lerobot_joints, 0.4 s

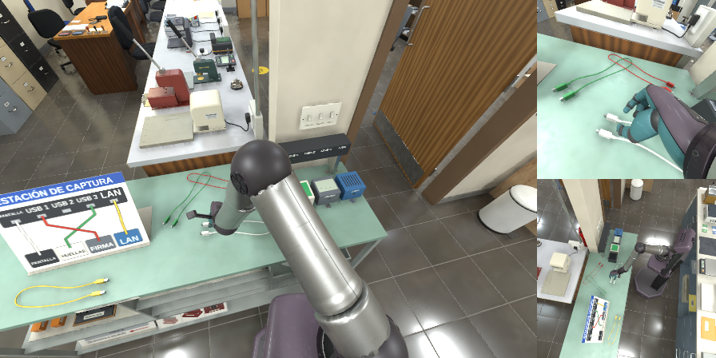R joints -48 55 7 102 31 -24 12, 401 461 913, -8 40 -91, 98 21 0, 14, tips 15 26 125, 15 67 126, 6 44 75, -10 41 66, -21 39 60. Torso joints 804. Base. Camera 18 169 1684, 63 10 -77, 16 -99 0
{"j1.pos": -48.4, "j2.pos": 55.1, "j3.pos": 6.6, "j4.pos": 102.4, "j5.pos": 31.4, "j6.pos": -23.7, "j7.pos": 12.3, "grip.pos": 15, "thumb_x.pos": 14.7, "thumb_y.pos": 26.3, "thumb_z.pos": 124.5, "index_x.pos": 15.3, "index_y.pos": 67.3, "index_z.pos": 125.7, "middle_x.pos": 6.2, "middle_y.pos": 43.6, "middle_z.pos": 74.9, "ring_x.pos": -9.6, "ring_y.pos": 40.6, "ring_z.pos": 66.0, "little_x.pos": -21.3, "little_y.pos": 39.1, "little_z.pos": 59.5, "t1.pos": 803.6, "forward.pos": 0.0, "left.pos": 0.0, "turn_left.pos": 0.0}

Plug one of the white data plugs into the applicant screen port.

{"j1.pos": -50.1, "j2.pos": 56.3, "j3.pos": 6.3, "j4.pos": 101.1, "j5.pos": 33.1, "j6.pos": -24.2, "j7.pos": 12.3, "grip.pos": 14, "thumb_x.pos": 14.7, "thumb_y.pos": 26.1, "thumb_z.pos": 124.6, "index_x.pos": 15.2, "index_y.pos": 67.6, "index_z.pos": 125.7, "middle_x.pos": 6.1, "middle_y.pos": 43.5, "middle_z.pos": 74.8, "ring_x.pos": -9.7, "ring_y.pos": 40.6, "ring_z.pos": 66.1, "little_x.pos": -21.1, "little_y.pos": 39.1, "little_z.pos": 59.6, "t1.pos": 803.6, "forward.pos": -0.1, "left.pos": 0.1, "turn_left.pos": 0.0}
